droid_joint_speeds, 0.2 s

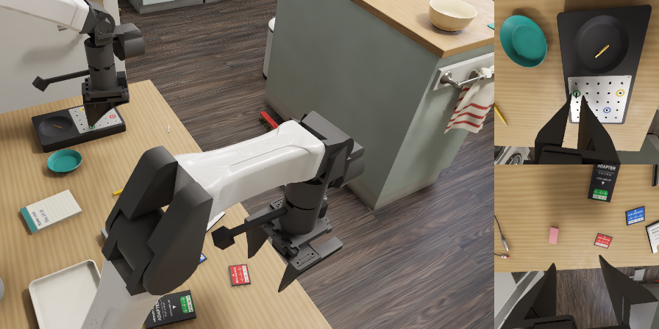R joints 2 28 71 84 92 2, 398 -293 118, -6 -3 -100, 0 100 -3, 75. L joints 2 15 104 62 87 -20, 346 296 47, -2 -6 -100, 37 93 -6, 17. Camera 85 -563 736, 48 54 -69, 79 -60 9

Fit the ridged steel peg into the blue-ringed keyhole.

[0.00, 0.00, 0.00, 0.00, 0.00, 0.00, 0.00, 0.00, 0.04, -0.42, 0.18, 0.01, 0.29, 0.77]
